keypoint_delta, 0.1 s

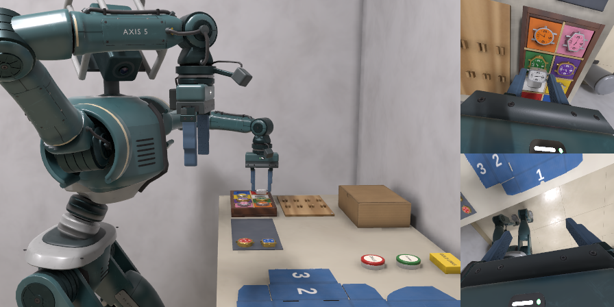R -59 133 823, 0 100 0, -12 0 -99, 110. L 104 375 1572, -1 100 -1, -100 -1 3, 43. Base. Camera 1246, 0 16 99, 100 1 0

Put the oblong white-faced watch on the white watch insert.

R500500500 L500508534506501500495501505
